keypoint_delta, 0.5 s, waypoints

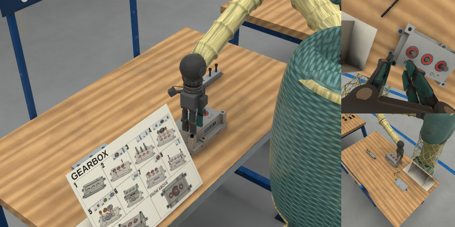R 50 1122 1422, 0 100 0, 51 0 86, 34. Base. Camera 1242, -1 60 80, 100 2 0

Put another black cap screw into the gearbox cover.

R536488682494500496506500503 B500500500
